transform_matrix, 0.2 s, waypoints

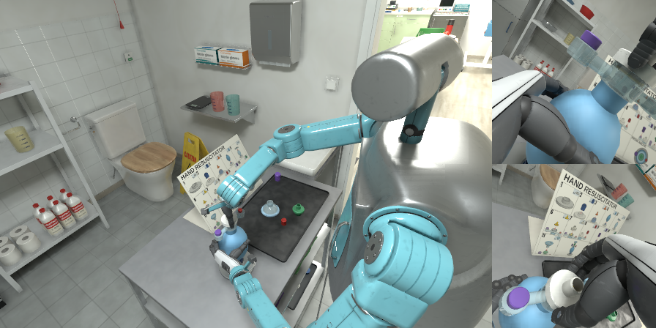R 485 -14 264, -1 1 -100, 56 -83 -2, 51, tips 12 11 124, 24 78 126, 6 77 126. L 484 -5 155, 18 -97 -18, -98 -18 0, 96, tips 16 11 123, 21 -99 125, 4 -103 125. Base. Camera 147 556 936, 34 -75 -57, -93 -37 -7
right matrix: 0.828 0.560 -0.014 0.485 0.560 -0.828 0.014 -0.014 -0.004 -0.020 -1.000 0.264; gripper: 0.051; thumb: 0.012 0.011 0.124; index: 0.024 0.078 0.126; middle: 0.006 0.077 0.126
left matrix: 0.034 -0.984 0.177 0.484 -0.173 -0.180 -0.968 -0.005 0.984 0.003 -0.176 0.155; gripper: 0.096; thumb: 0.016 0.011 0.123; index: 0.021 -0.099 0.125; middle: 0.004 -0.103 0.125
base: 0.000 0.000 0.000

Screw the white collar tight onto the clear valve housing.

right matrix: 0.748 0.663 -0.016 0.485 0.663 -0.748 0.012 -0.014 -0.004 -0.020 -1.000 0.268; gripper: 0.055; thumb: 0.014 0.010 0.125; index: 0.024 0.081 0.126; middle: 0.006 0.079 0.126
left matrix: 0.032 -0.984 0.177 0.484 -0.173 -0.180 -0.968 -0.005 0.984 0.000 -0.175 0.154; gripper: 0.082; thumb: 0.014 -0.022 0.127; index: 0.021 -0.071 0.126; middle: 0.005 -0.085 0.125
